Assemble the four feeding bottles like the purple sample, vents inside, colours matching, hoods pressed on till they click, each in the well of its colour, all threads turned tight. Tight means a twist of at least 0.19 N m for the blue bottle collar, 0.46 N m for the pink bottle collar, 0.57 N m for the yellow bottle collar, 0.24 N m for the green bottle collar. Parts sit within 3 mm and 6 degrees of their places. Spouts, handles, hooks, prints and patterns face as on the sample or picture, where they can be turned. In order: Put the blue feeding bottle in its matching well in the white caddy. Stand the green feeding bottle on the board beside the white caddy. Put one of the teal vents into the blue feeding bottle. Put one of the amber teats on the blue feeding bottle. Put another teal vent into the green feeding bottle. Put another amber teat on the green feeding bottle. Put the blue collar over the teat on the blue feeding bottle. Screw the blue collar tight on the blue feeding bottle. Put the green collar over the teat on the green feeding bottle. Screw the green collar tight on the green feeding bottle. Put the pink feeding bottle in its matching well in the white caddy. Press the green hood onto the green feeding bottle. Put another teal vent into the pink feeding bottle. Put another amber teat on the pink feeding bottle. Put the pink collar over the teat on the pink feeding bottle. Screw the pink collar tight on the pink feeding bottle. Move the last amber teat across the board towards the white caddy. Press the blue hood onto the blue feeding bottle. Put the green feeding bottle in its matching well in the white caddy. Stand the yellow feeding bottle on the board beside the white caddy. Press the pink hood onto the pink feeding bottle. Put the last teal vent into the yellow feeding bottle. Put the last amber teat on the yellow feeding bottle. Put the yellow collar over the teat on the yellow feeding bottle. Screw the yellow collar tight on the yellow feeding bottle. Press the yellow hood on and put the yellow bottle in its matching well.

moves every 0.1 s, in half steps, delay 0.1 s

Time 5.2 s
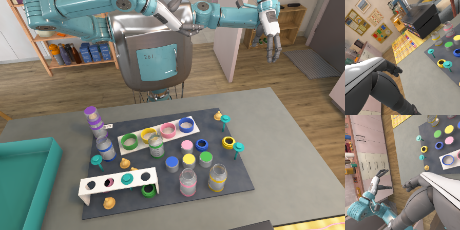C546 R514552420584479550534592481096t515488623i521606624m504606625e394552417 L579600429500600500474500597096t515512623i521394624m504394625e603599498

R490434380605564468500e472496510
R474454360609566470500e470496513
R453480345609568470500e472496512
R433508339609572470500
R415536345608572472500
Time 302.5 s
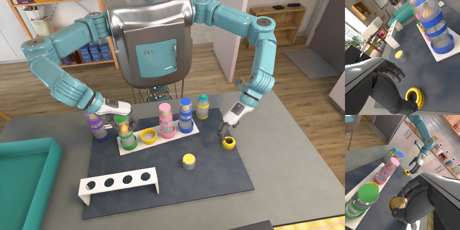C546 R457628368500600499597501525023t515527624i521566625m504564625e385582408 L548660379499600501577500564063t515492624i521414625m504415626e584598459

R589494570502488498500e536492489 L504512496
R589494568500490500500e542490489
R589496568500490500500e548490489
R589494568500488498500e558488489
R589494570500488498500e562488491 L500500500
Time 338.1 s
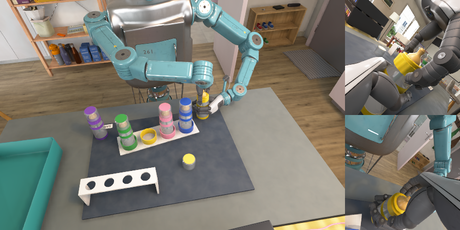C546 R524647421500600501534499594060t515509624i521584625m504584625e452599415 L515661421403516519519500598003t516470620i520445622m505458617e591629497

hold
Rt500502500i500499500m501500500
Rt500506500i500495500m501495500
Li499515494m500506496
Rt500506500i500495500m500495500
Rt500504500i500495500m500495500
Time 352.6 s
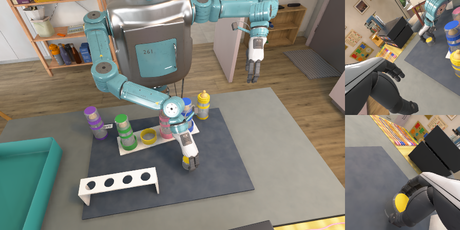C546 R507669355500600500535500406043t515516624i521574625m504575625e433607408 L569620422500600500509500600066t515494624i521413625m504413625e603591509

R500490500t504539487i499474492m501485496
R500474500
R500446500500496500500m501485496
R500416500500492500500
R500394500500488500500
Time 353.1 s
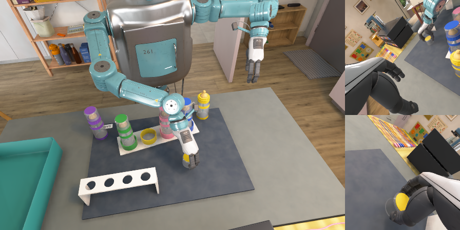C546 R507661355500600500537500407040t516519624i521573625m504574625e430602406 L569620422500600500509500600066t515494624i521413625m504413625e603591509

R500384502500488500500e484438488
R504388516502486500500e482438492
R511400544502486500500e486446494
R519422572500486500500e490460496
R526446594500486500500e492470500
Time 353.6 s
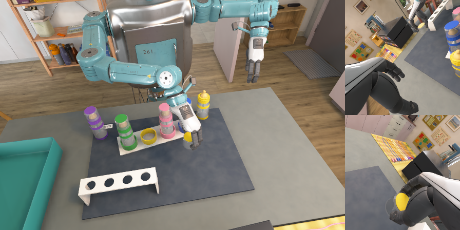C546 R509633361500600500548500412040t516519624i521573625m504574625e426588404 L569620422500600500509500600066t515494624i521413625m504413625e603591509

R528466606500486500500
R528476610502486500500
R530480609502486502500
R532480609502488502500
R530480611500488500500e532480509
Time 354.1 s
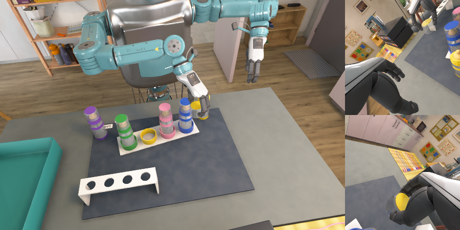C546 R517625388500600500559500419040t516519624i521573625m504574625e430584405 L569620422500600500509500600066t515494624i521413625m504413625e603591509

R530482613500488500500e534480511
R528492608500486500500e542484515
R528512604502484500500
R521528580502486500500
R513538544502490500500
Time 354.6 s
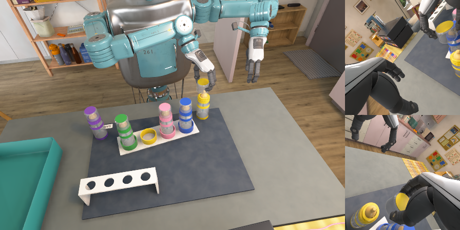C546 R524624417500600499568499427040t516519624i521573625m504574625e439582408 L569620422500600500509500600066t515494624i521413625m504413625e603591509

R504532516
hold
R500504500
hold
hold
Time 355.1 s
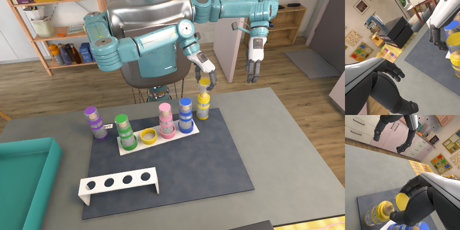C546 R525629420500600500570500429040t516519624i521573625m504574625e440585409 L569620422500600500509500600066t515494624i521413625m504413625e603591509

hold
hold
R502510500
R502522498t502537487
R502534498
R502540498
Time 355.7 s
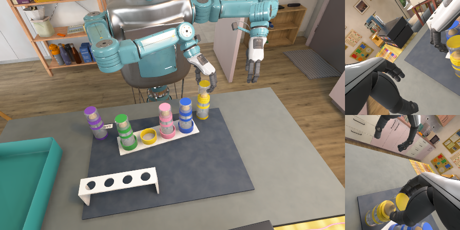C546 R526633420500600500570500429041t515518624i521574625m504574625e440587408 L569620422500600500509500600066t515494624i521413625m504413625e603591509

R502538500
R500534500
R500528500
R498526500
R498532500500500502500
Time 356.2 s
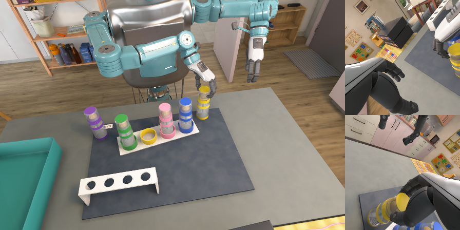C546 R526639420501600500570499429041t514517624i521573625m504574625e440591409 L569620423500600500509500600066t515494624i521413625m504413625e603591509

R498534498t504540487e500508500
R498534498
R496530500
R496518500
R496506498
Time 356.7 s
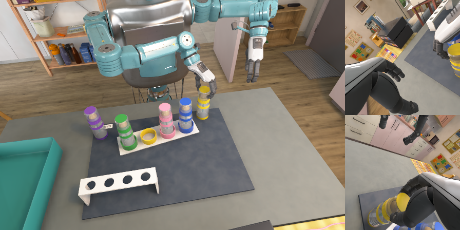C546 R526640420501600499570498429042t514517624i521573625m504574625e440591409 L569620422500600500509500600066t515494624i521413625m504413625e603591509

R498494500
R498484500
R498484500
R500490500
hold
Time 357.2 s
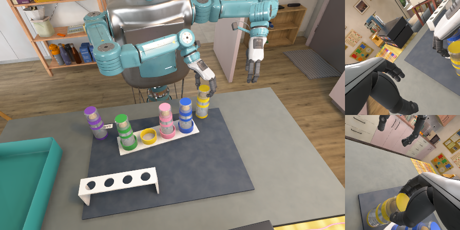C546 R526637420500600500570500429042t514517624i521573625m504574625e440589408 L569620422500600500509500600066t515494624i521413625m504413625e603591509

hold
hold
hold
R500484498
R502468490
R513462460498504502500
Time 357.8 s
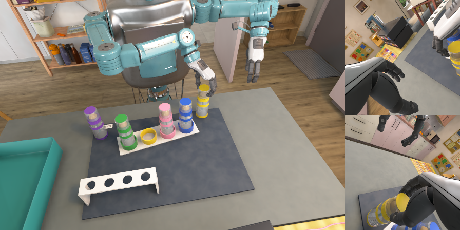C546 R526635419500600500570500429042t514517624i521573625m504574625e440588409 L569620422500600500509500600066t515494624i521413625m504413625e603591509

R523466426496508502500
R528478403496510502500e510484506
R522488394496510502500e506490504
R500492392496510502500e494496498
R474494396496510502500e476498490
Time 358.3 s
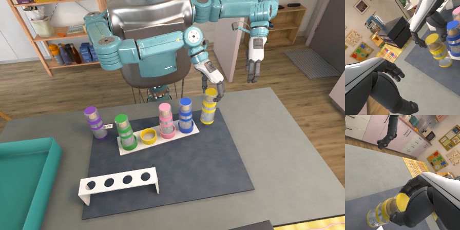C546 R531629398498600497565499424042t514517624i521573625m504574625e442585409 L569620422500600500509500600066t515494624i521413625m504413625e604591509

R444492407496510500500e452496481
R425490421494508500500
R411488434494508502500
R405488444496510502500
R399488454498510502500
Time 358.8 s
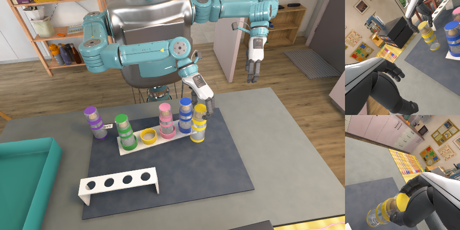C546 R513626376496600494559497419042t514517624i521573625m504574625e425584404 L569620422500600500509500600066t515494624i521413625m504413625e603591509

R395490464498508502500e408490490
R394490484496510502500
R394490506496510502500
R403492538496510504500
R413496562498510504500
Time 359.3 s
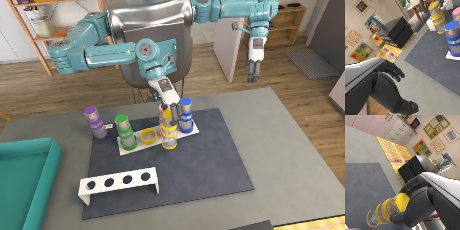C546 R486624372494599491551495414042t514517624i521573625m504574625e400583404 L569620422500600500509500600066t515494624i521413625m504413625e603591509

R423504577498510502500e436494513
R433512577498510502500e448496513
R455520557498508504500e470504507
R477526532e490508502
R492520512500502502500
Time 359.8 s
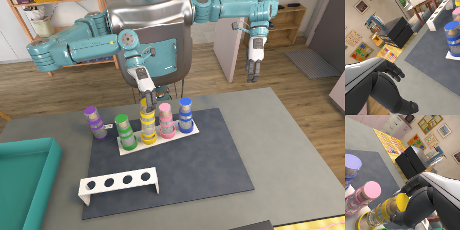C546 R469626389492599489545493411042t514517624i521573625m504574625e389583407 L569620422500600500509500600066t515494624i521413625m504413625e603591509

hold
R500500502
hold
hold
hold
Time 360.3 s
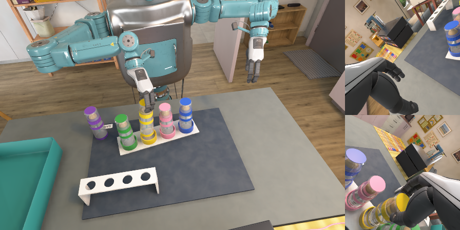C546 R468628390491599489544494411042t514517624i521573625m504574625e389583407 L569620422500600500509500600066t515494624i521413625m504413625e604591509

R500508498
R500518496
R502520496
R502516500
R506512504
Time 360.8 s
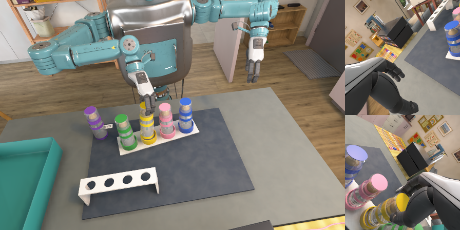C546 R469631389491599489544494411042t514517624i521573625m504574625e389585406 L569620422500600500509500600066t515494624i521413625m504413625e603591509

R506512506500500498500
R498516498504500494500
R486520488508500490500
R480520482510500488500
R480520482510500488500
